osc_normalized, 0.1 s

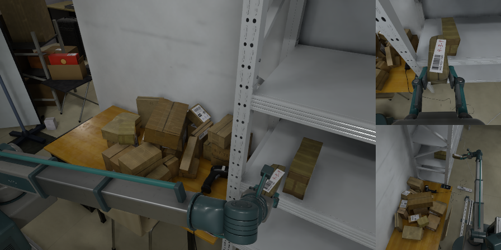R 369 -904 456, 86 1 -50, 0 -100 0, 42. Base. Camera -160 -1006 1053, 68 46 -58, 54 -84 -3

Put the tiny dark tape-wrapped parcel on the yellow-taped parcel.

[0.070, -0.076, 0.004, -0.015, 0.013, -0.015, 0.32, 0.000, 0.000, 0.000]
